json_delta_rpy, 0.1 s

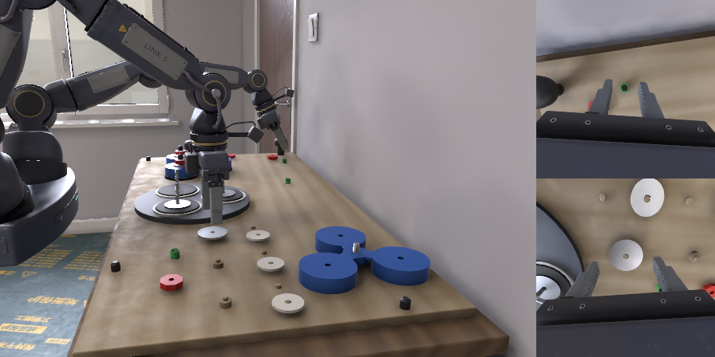R 495 -259 72, 0 0 -100, 12 -99 0, 78. L 770 324 77, 42 -10 -90, -23 -97 0, 37. Base. Camera 448 -1061 358, 18 95 -27, 98 -19 0

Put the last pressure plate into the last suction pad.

{"right": {"position": {"x": -0.1, "y": -0.3, "z": -8.2}}}
